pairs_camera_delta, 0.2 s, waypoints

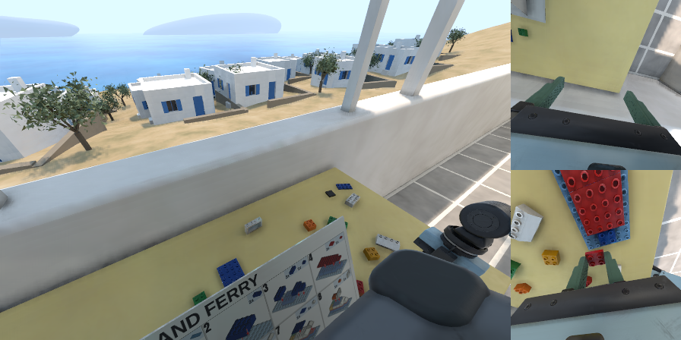R 423 273 490, -24 84 50, 44 55 -71, 31. L -490 134 118, 0 80 61, -86 31 -41, 110. Base. Head -31 37. Camera 577, 0 -80 -60

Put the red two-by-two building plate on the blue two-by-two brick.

R: position x=+29 y=+11 z=-9 rotation rx=+0.0 ry=-3.2 rz=-2.4 grip=-31 | L: position x=+0 y=+0 z=+0 | base forward=+0 left=+0 turn_left=+0.0
